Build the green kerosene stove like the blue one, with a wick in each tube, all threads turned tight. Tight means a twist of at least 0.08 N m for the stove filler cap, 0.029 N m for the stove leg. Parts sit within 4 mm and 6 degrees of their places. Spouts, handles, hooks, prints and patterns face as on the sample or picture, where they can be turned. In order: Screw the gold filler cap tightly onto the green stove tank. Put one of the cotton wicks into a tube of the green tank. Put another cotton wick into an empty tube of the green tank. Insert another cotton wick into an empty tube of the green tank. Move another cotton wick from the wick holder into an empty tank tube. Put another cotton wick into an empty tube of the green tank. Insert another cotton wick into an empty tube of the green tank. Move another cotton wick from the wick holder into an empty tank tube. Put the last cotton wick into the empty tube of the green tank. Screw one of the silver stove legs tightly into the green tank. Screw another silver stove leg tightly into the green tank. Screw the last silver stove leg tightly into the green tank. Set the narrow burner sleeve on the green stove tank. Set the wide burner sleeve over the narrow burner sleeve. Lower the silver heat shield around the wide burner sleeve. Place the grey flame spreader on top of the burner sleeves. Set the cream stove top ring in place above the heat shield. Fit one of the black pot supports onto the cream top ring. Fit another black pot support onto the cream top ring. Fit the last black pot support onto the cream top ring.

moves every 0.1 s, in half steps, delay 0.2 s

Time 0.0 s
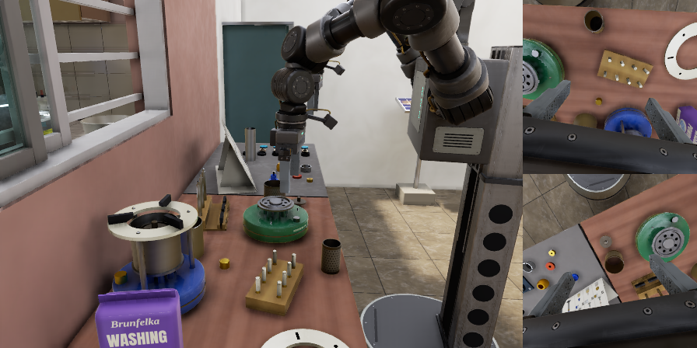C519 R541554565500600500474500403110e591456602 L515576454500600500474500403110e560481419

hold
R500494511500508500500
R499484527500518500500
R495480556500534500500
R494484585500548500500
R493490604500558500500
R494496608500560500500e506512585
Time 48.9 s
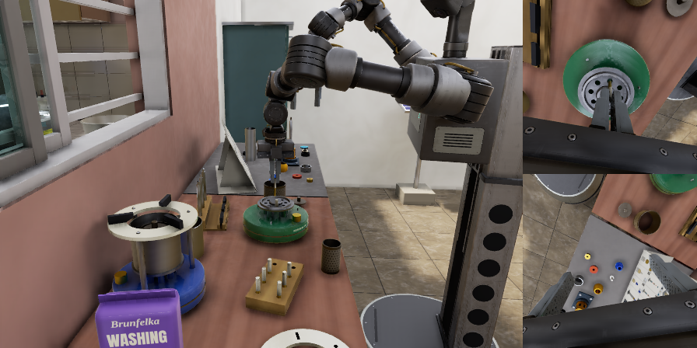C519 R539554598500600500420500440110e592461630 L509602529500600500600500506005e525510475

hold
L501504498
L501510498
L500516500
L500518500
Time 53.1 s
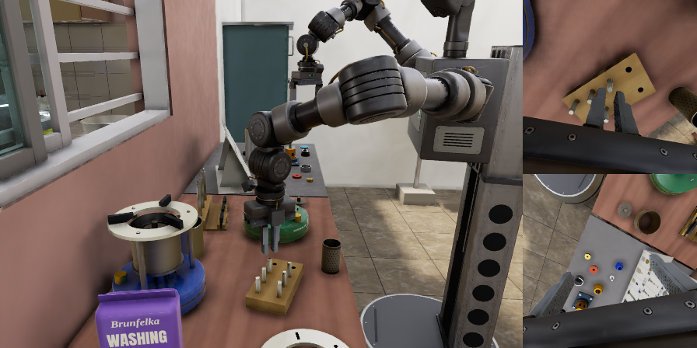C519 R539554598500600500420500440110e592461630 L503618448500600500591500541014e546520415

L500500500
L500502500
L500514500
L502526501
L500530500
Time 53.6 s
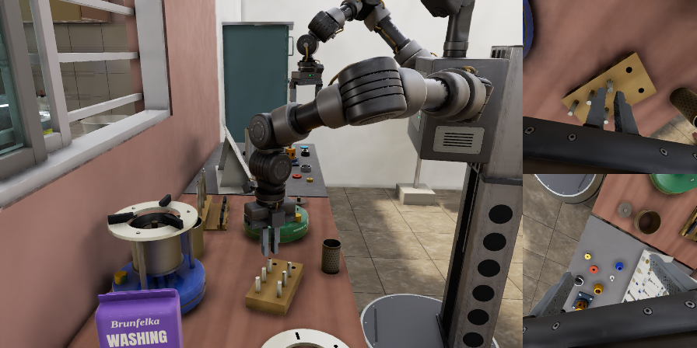C519 R539554599500600500420500440110e592461630 L503618448500600500591500541014e546520415

L500528500
L500520500
L500510500
hold
hold
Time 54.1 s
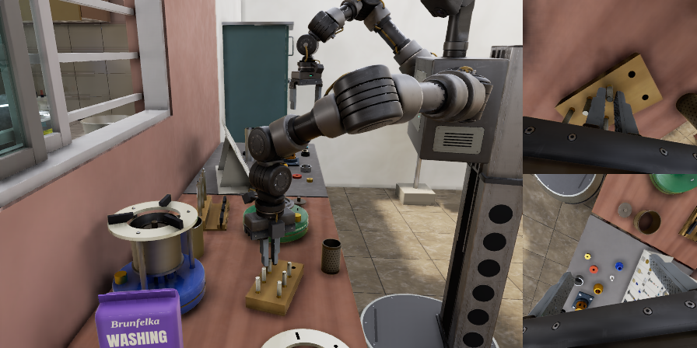C519 R539554598500600500420500440110e592461630 L504625448500600500591500541014e545524416

L501500503500500500486
hold
L500500500
hold
L500498500
L500488500
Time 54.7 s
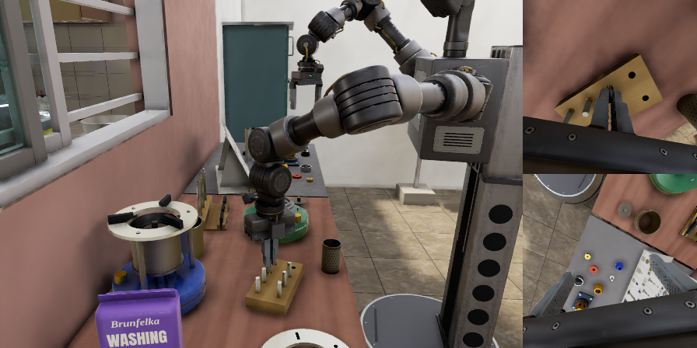C519 R539554599500600500420500440110e592461630 L503625448500600500591500541005e545524416

L500476500
L502462501
L502454505
L506452532
L513456566
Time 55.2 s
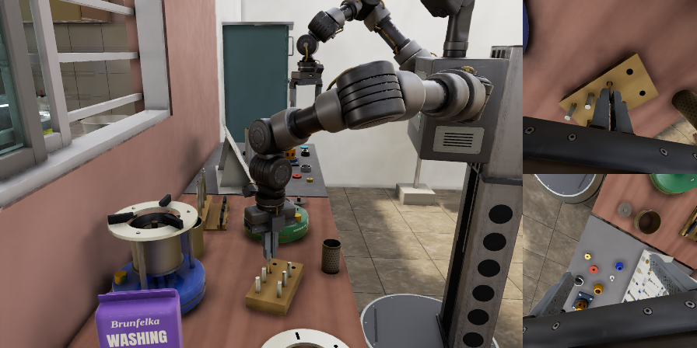C519 R539554599500600500420500440110e592461630 L504620448500600500591500541004e546522415

L516462593
L519470602499498497500
L520474607
L521474609
L522474607e464476572
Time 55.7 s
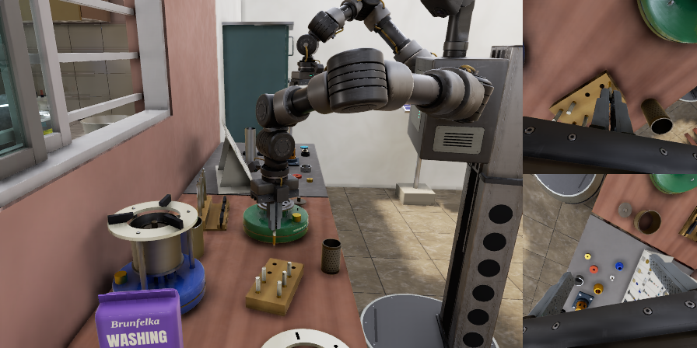C519 R539554599500600500420500440110e592461630 L507610468500600500591500542004e541517422

L522474607500498500500
L521474609
L521476609
L520478607
L519482604e481474591
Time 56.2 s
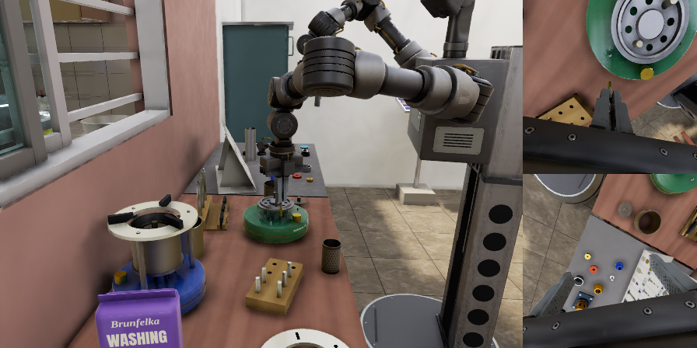C519 R539554599500600500420500440110e592461630 L513603497500600499591500542004e531511441

L517490591502498501500e488468587
L515498571
L508506543
L503512520
L501510504
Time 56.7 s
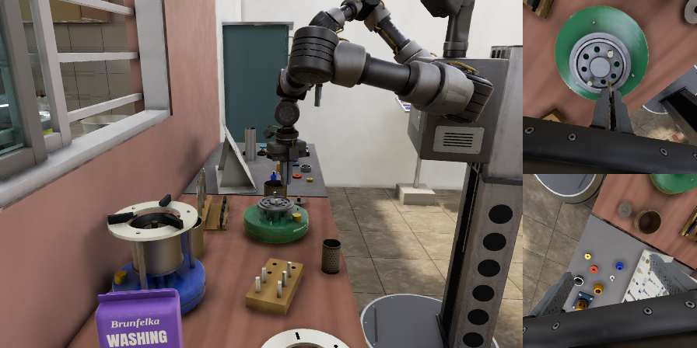C519 R539554599500600500420500440110e592461630 L517600520500600500590500543004e527506464

hold
L500500500
hold
L500502500
L500506500
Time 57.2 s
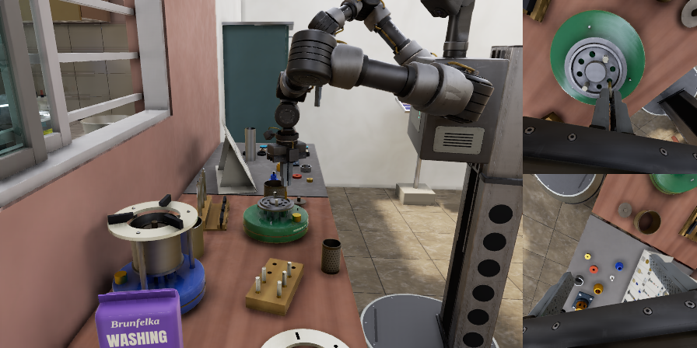C519 R539554599500600500420500440110e592461630 L517602522500600500590500543004e526508466

L500512500
L502514501
L502516501
L500526500
L500536500
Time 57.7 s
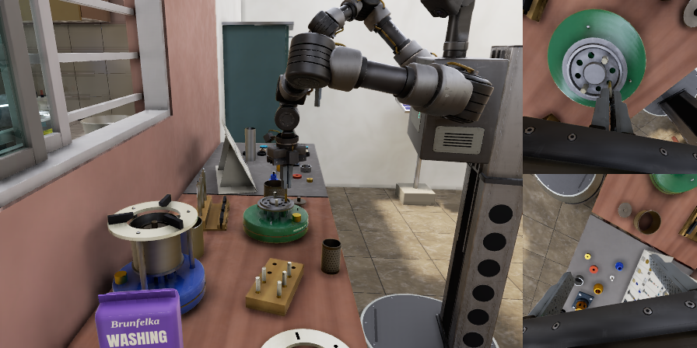C519 R539554599500600500420500440110e592461630 L517604522500600500590500543004e526509467

L500544500
L500550500
L500544500
L500534500
hold
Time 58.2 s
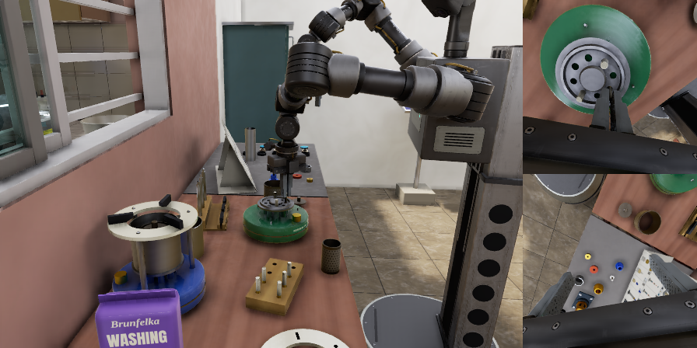C519 R539554599500600500420500440110e592461630 L517612522499600500590501543004e525514468

hold
hold
L500506500501500498510
L500502500
L500500500
L502492501500500500500
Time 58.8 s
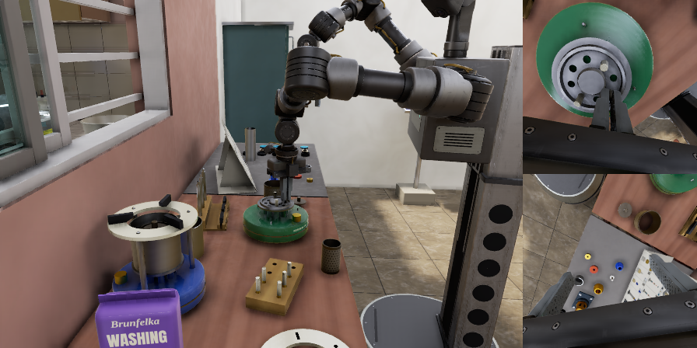C519 R539554599500600500420500440110e592461630 L517613522500600500590500543004e524516468

L502474501
L502458494
L498462463500496500500
L496478427500492500500e514480429
L497496399500490500500e520490407
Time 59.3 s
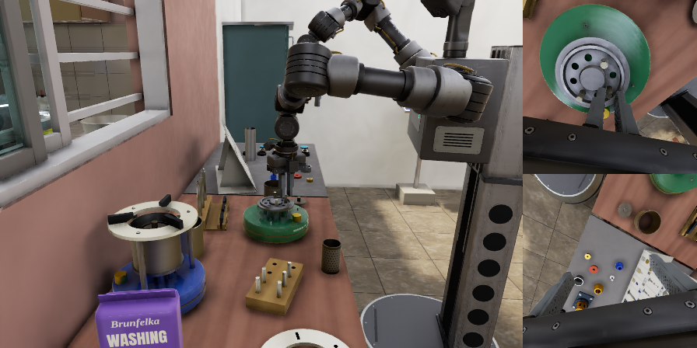C519 R539554599500600500420500440110e592461630 L518609521500600500590500543014e525513467

L497506389500488500500e525500399
L498512385500488500500e531508401
L497512387500488500500
L497512389500490500500
L496512386498490499500
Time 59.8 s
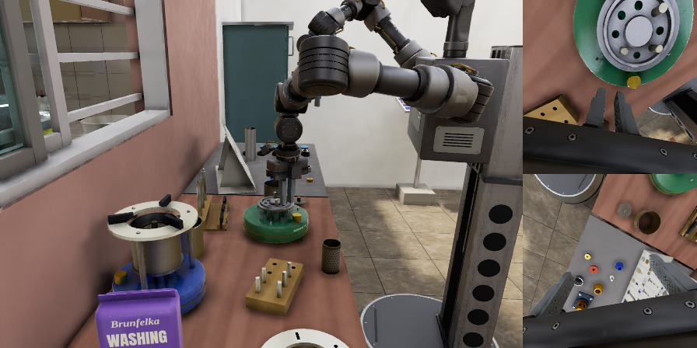C519 R539554598500600500420500440110e592461630 L517608496500600500586500551014e531511444

L498514385498488499500
L498514385500488500500
L497514387500488500500e557512422
L496518391500490500500
L496522408500490500500
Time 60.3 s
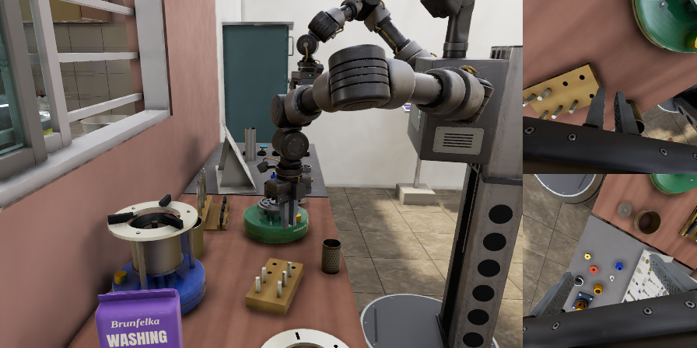C519 R539554599500600500420500440110e592461630 L516611467500600500580500560014e543516419

L497524429497492501500
L498522457497496501500e517524481
L501520479e511522487
Le504514495
hold
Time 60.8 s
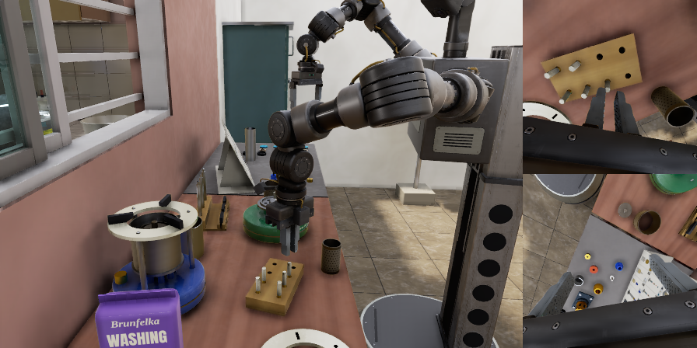C519 R539554598500600500420500440110e592461630 L515617445500600500575500566014e554521407

hold
hold
L500514500
L500528500
L500532500
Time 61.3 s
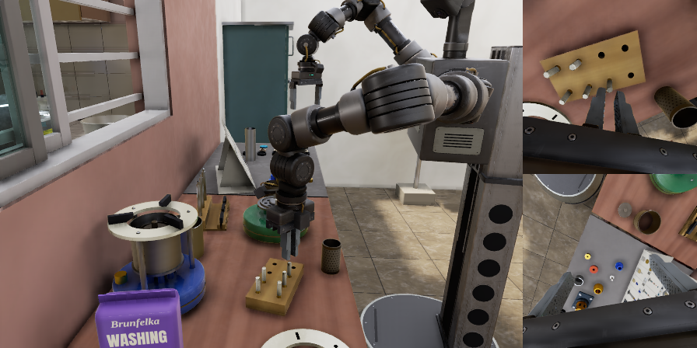C519 R539554599500600500420500440110e592461630 L515618444500600500575500566014e554523406

L500530500
L500520500e497516501
L500510500e500516500
Le503512497
hold
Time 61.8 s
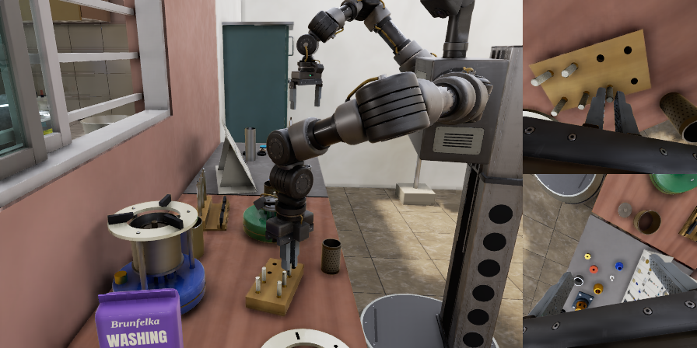C519 R539553599500600500420500440110e592461630 L515625444500600500575500566014e553526407

hold
L499498502500500500486
hold
hold
hold
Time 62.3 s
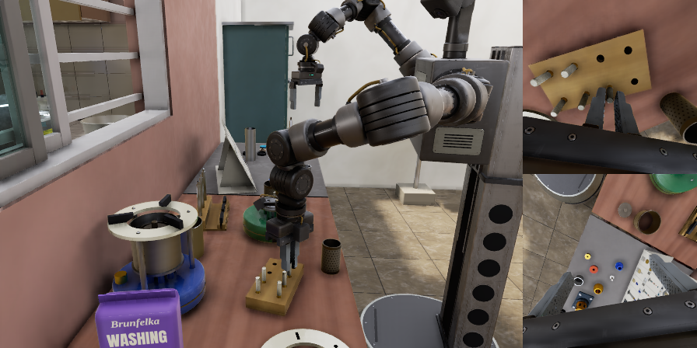C519 R539553599500600500420500440110e593461630 L515625444500600500575500566014e553528407

hold
hold
L500498500
L500488500
L500476500
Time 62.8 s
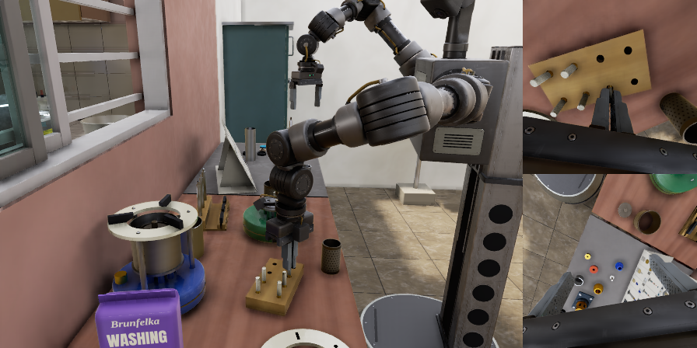C519 R539554599500600500420500440110e592461630 L515625444500600500575500566004e553528407

L502462501
L501454504
L494452534
L489456568500498500500
L483464596e445472559
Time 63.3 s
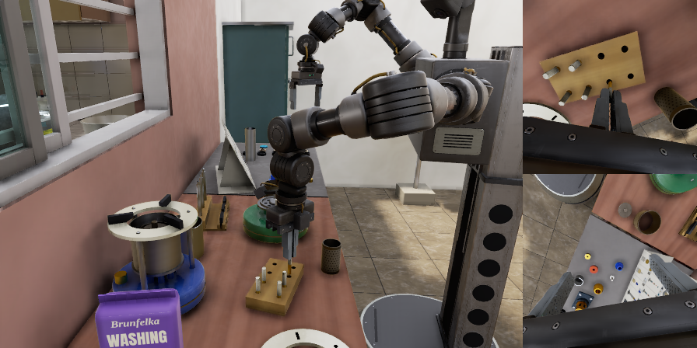C519 R539554598500600500420500440110e592461630 L515617445500600500575500566004e555525406

L481468608501498498500e438474574
L480472612501498498500e439470583
L482476612500498500500e443462590
L482474612500498500500e449464592
L479472614e454472596
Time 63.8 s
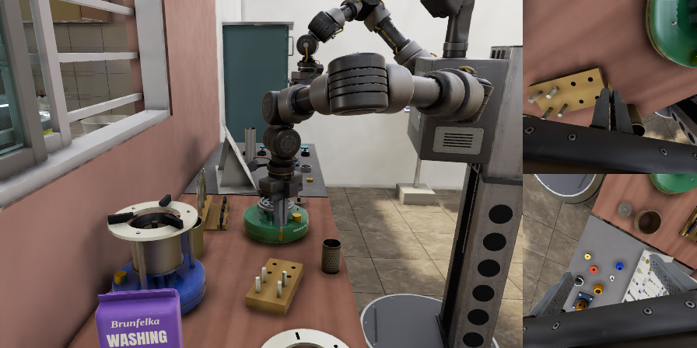C519 R539554599500600500420500440110e592461630 L510608471500600500574500567004e541518421

L480476612500498500500
L479476614502496501500
L482478612
L483480609500498500500
L483488596e483484596
